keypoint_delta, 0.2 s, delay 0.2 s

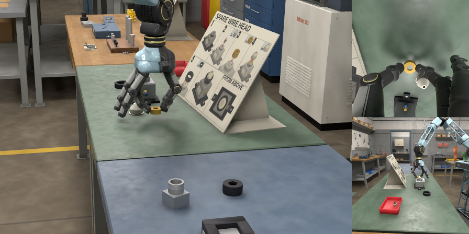R -54 516 1603, 0 100 0, -96 0 -28, 26, tips 0 -27 175, 30 102 174, 0 22 177, -30 102 174. Camera 1436, 0 32 95, 100 -1 0

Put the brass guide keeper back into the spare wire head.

R490422541485500496513500505t500512496i500497502m500482494r500497502
